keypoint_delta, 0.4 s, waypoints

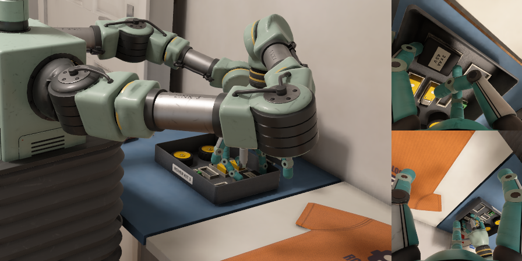R 151 513 1176, 0 100 0, -66 0 75, 142, tips 0 -82 147, 71 41 147, -71 41 147. L 153 682 1433, 10 98 -17, 13 -18 -97, 51, tips 0 -28 102, 60 -34 147, -3 -1 143. Base. Camera 1494, 2 37 93, 100 -6 0

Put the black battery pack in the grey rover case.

R500500500500500500500500500i500500500 L500500500501498493499501507t500500499i504498500m494497502
